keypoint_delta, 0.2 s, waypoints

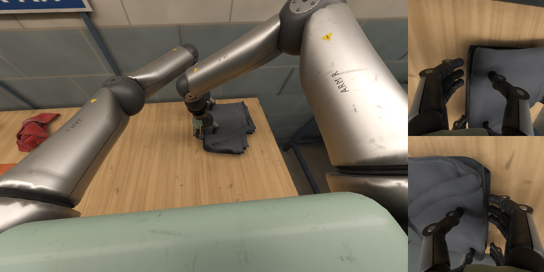R 17 559 380, 21 98 6, -98 21 -2, 46, tips 0 -33 145, 23 31 147, 0 31 147, -23 31 147. L 5 560 540, 19 98 10, 98 -19 2, 46, tips 0 33 145, 23 -31 147, 0 -31 147, -23 -31 147. Base. Head -5 57. Camera 619, 0 84 54, 100 0 0

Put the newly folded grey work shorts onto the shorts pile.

R496499500497503500488500500t500499500i500501500m500501500r500501500 L497500502496504496487501497t500501500i500499500m500500499r500500499 E501500
